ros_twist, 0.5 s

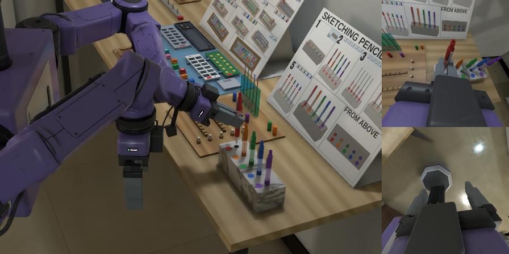R 341 -202 246, 0 0 -100, 0 -100 0, 94. L 534 179 135, 85 14 -50, 17 -99 0, 10. Base. Camera 442 -1065 953, -1 83 -56, 100 2 2

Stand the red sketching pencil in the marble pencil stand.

right_twist: {linear: {x: 0.000, y: 0.000, z: 0.000}, angular: {x: 0.00, y: 0.00, z: 0.00}}
right_gripper: {position: 0.094}
left_twist: {linear: {x: 0.000, y: 0.000, z: -0.038}, angular: {x: 0.00, y: 0.00, z: 0.00}}
left_gripper: {position: 0.000}
cmd_vel: {linear: {x: 0.000, y: 0.000}, angular: {z: 0.000}}
